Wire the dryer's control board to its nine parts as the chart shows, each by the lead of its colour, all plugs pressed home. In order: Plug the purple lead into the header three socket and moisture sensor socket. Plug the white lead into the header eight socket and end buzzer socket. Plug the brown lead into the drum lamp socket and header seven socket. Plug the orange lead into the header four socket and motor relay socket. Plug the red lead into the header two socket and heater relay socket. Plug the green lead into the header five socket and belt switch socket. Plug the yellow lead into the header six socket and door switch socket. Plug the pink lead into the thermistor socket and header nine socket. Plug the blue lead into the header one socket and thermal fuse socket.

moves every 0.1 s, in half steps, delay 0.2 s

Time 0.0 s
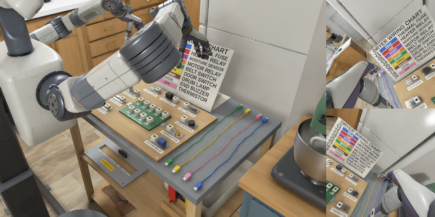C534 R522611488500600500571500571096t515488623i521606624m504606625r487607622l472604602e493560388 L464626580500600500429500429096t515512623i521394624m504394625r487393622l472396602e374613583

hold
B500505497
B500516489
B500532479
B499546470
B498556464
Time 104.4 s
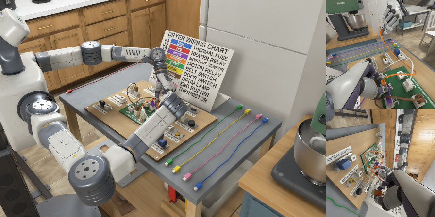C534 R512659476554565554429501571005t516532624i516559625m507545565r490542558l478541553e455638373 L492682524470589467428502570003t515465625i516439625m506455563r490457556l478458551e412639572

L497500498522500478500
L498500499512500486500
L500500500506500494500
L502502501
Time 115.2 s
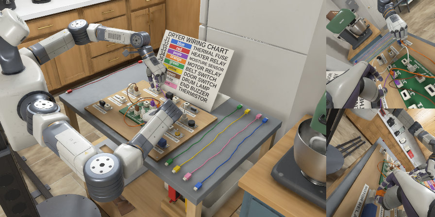C534 R487684475509597523435488575004t514533624i516558625m507545564r490543556l478542551e461641379 L488667536500600500429500571010t516471624i515435626m507456574r490460566l478461559e398620587

hold
hold
Rt504523492i505477490
R499510502498500499500t505532486i506469484
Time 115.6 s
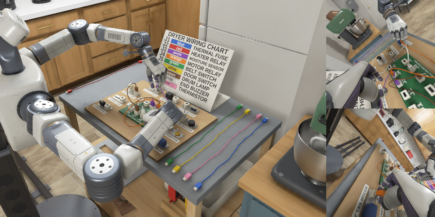C534 R488685476509597524436487575003t514533624i516558626m507545563r490543556l478542551e461641378 L488667536500600500429500571010t516471624i515435626m507456574r490460566l478461559e398620587

R499510502499500497500t505533485i507468483
R502512501
R502514501502500501500t506533485i507468483
R503518502503500502500
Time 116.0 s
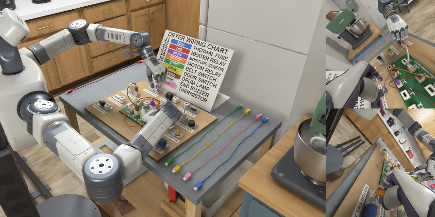C534 R487685476510597524436488575002t513534624i516558625m507545563r490543556l478542551e461641378 L488667536500600500429500571010t516471624i515435626m507456574r490460566l478461559e398620587

R503520502503500504500
R503524502503498504500
R503524504
R503520504501498503500
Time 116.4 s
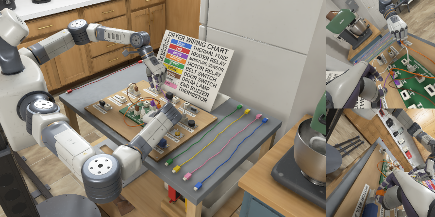C534 R487686475509596526436486575002t513534624i516558626m507545563r490543556l478542551e460641378 L488667536500600500429500571010t516471624i515435626m507456574r490460566l478461559e398620587

R503522504501496503500
R504522505501492503500
R504522505501498503500
R503520506499508502500
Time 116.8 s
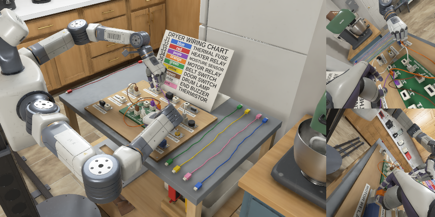C534 R487686475508596528435484574002t513534624i516558626m507545563r490543556l478542551e460642378 L488667536500600500429500571010t516471624i515435626m507456574r490460566l478461559e398620587

R502520505499510502500
R503520504499506502500
hold
hold
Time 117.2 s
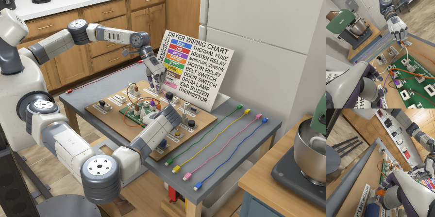C534 R487686475508596528437484576002t513534624i516558626m507545563r490543556l478542551e460641378 L488667536500600500429500571010t516471624i515435626m507456574r490460566l478461559e398620587

hold
R502516505494496499500t506530487i506470485m500500501
R501510507488494493500t504517494i503484493m500498503r500500503l501498502
R499506506484492491500t503501500i500500499m500500506r500497505l501498506
R498502503486494492500t502495501i499507500m500499507r500498505l501498507
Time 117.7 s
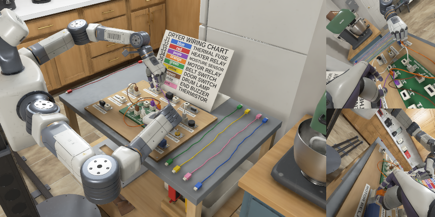C534 R487686475509596526437486576002t513534624i516558626m507545563r490543556l478542551e460641377 L488667536500600500429500571010t516471624i515435626m507456574r490460566l478461559e398620587

R498500503491496495500i499507500
Rt501496500i499507500m499500503r500500502l500500503
Ri500502500m499500504r500500502 L500500500
Rt500499500m499500504r500500502
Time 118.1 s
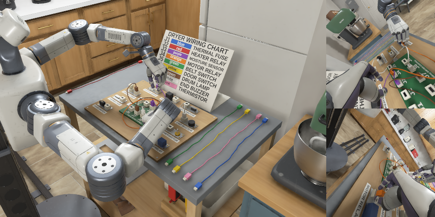C534 R487686476513597519434494574009t515529625i515564625m507543570r490541562l479539558e462642380 L488667537500600500429500571010t516471624i515435626m507456574r490460566l478461559e398620587

Rt500501500m500501505r500500502
Rt500501500i500499500m500501504r500500502
Rr500500502
hold
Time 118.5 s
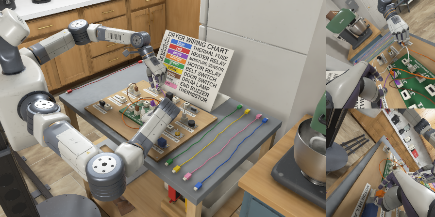C534 R487686476513597519433494574011t515528624i515566625m506543575r490541564l478539559e462642380 L488667536500600500429500571010t516471624i515435626m507456574r490460566l478461559e398620587

hold
R499492497 L496500507
R497478496m500501500 L489500515501500498500
R493452496 L480500532505500496500
R490428497497500501500m500500498 L467498546507500492500e459488537
R485408503495500504500e510482510 L457498565510500490500e443486548
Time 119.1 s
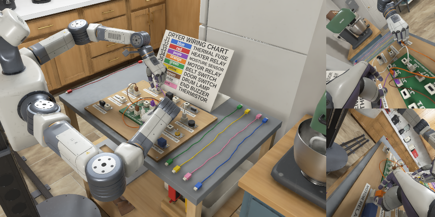C534 R487684475513597519433494574011t515529624i515565625m506544577r490541566l479539559e462641379 L488667538500600500429500571010t516471624i515435626m507456574r490460566l478461559e397620588

R477398512492500507500 L448498576511500488500e430488555
R467406527490500510500 L444500583511500488500e423494556
R457426545486498513500 L443500585511500488500e421498552
R443452560485498515500 L444498583513500489500e419500546
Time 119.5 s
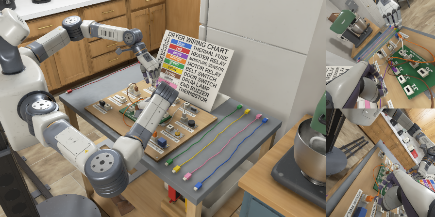C534 R484668476511598516434495575010t515529624i515565625m506544575r490541566l479539559e463638381 L480667549507600507429500571010t516471624i515435626m507456574r490460566l478461559e387618597

R430476571485500515500 L444498583513502489500e419502542
R419494579484500516500 L444500583511502488500e417506538
R416502584484500516500 L443498585512500486500
R415508586487500516500e543492588 L444500583514500487500
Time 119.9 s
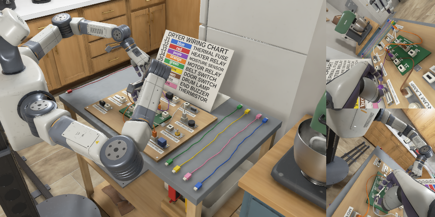C534 R473657486502600507434496575010t515529624i515565625m506544575r490541566l479539559e472636392 L470667566515598515430500571010t516471624i515435626m507456574r490460566l478461559e371618606

R416510584487500516500e538490592 L446500584513500489500
R415508583487500516500e533486596 L444500583511500488500
R415508583487500516500e528486605 L443498585511500488500
R414508585485500515500 L443500585513500489500
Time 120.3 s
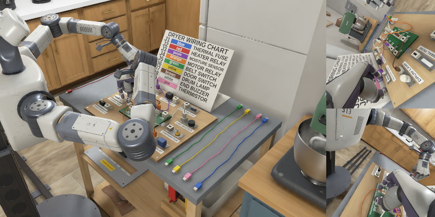C534 R457658502492600497434497575010t515529624i515565625m506544575r490541566l479539559e481634409 L459667582524594523430500571010t516471624i515435626m507456574r490460566l478461559e354620613

R415508586485500515500 L443498585513500489500
R415508586487500516500 L444500583511500488500e417522504
R415510586487500516500 L443500585512500486500e418520500
R414508585487500516500 L443500585514500487500
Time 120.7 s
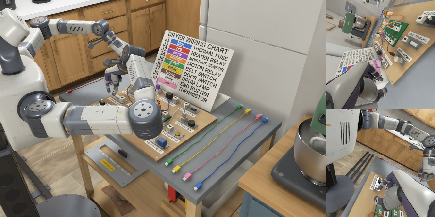C534 R440660518482597486434498575010t515529624i515565625m506544575r490541566l479539559e486632431 L449666599531590530430500571010t516471624i515435626m507456574r490460566l478461559e338625615

R415508583487500516500e485496613 L444500583514500487500
R415510583487500516500e477500615 L449500584511500488500
R416508584487500516500e470500611 L451502583511500488500
R414508585487500516500 L466506582514500487500
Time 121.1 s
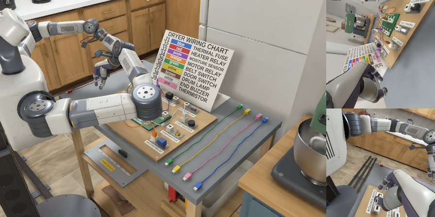C534 R423661534472593477434499575010t515529624i515565625m506544575r490541566l479539559e485632454 L438666616539584538430500571010t516471624i515435626m507456574r490460566l478461559e323629615

R415510583485500515500 L484516578514500487500
R416510584485500515500 L513524571511500488500
R419510583487500516500e442518600 L535534568511500488500
R418512580487500516500e435518596 L553540564513500489500
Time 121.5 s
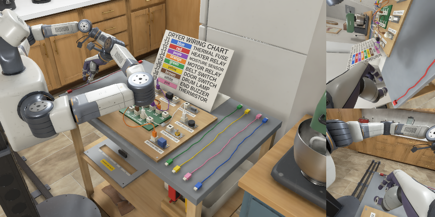C534 R405662550463587467433500575010t515529624i515565625m506544575r490541566l479539559e477633477 L431667632546577545430500572010t516471624i515435626m507456574r490460566l478461559e315633613

R420518577488502514500e433520586 L560542561514500487500
R426534566490502510500e437528572 L563544560514500487500
R440550554493502508500e444534556 L562546562512500486500e538526505
R452566540e455540539 L561546559510500490500e567536508
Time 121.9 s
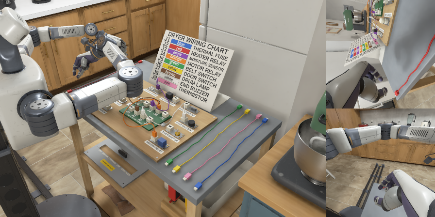C534 R389665565455579459433501574010t515529624i515565625m506544575r490541566l479539559e465637496 L440673645552569550430500572010t516471624i515435626m507456574r490460566l478461559e323635615

R460576530e462544531 L558544556509500491500
R464582523e466546524 L550546546
R468576521e468542521 L541540541
R475562516e475532516 L528534527501500498500
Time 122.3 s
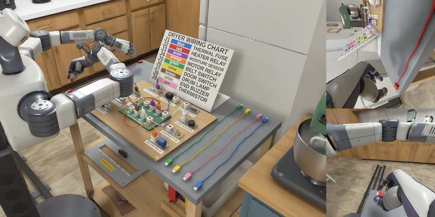C534 R378676574452576456433501575010t515529624i515565625m506544575r490541566l479539559e455644505 L452682657557562555431500572010t516471624i515435626m507456574r490460566l478461559e335642617

R482544511e482520511 L520524518
R492522507e491512504 L509512508
Re496504503
hold
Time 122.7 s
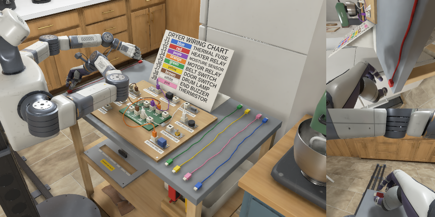C534 R373689577452576456434501575010t515529624i515565625m506544575r490541566l479539559e450651508 L458689663558560555431500572010t516471624i515435626m507456574r490460566l478461559e345648616

hold
hold
hold
hold
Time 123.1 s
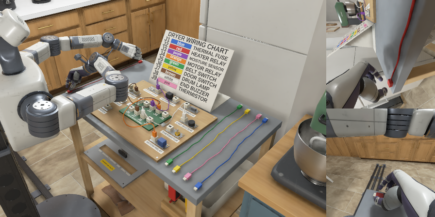C534 R373690578452576457434501575010t515529624i515565625m506544575r490541566l479539559e449651508 L459689663558560555431500572010t516471624i515435626m507456574r490460566l478461559e346648616

hold
R500498500
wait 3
R502504501 L499504502
R502510501502502501500 L496510503
R502516501502504501500 L496516503499500502500
